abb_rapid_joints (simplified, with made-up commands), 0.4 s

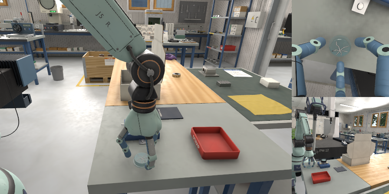R joints -3 9 120 -1 41 22, 374 19 26, 0 0 -100, 94 -33 0, 63, tips 0 -40 147, 34 20 146, -34 20 146. Torso joints 179. Base. Camera 295 -351 376, 20 89 -41, 98 -21 2
MoveAbsJ [-2.8,8.5,120.2,-0.5,40.5,22.3], v10, fine, tool0;
g_MoveTo 63.1;
Set_thumb [0.0,-40.0,146.6];
Set_index [34.2,19.7,146.2];
Set_middle [-33.9,19.6,146.4];
Set_torso [179.5];
Set_base [0.0,0.0,0.0];

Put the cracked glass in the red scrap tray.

MoveAbsJ [-2.7,9.6,120.7,-0.6,39.0,22.4], v30, fine, tool0;
g_MoveTo 63.7;
Set_thumb [0.0,-40.8,146.3];
Set_index [34.5,19.9,146.3];
Set_middle [-34.2,19.9,146.5];
Set_base [-0.1,0.0,0.0];
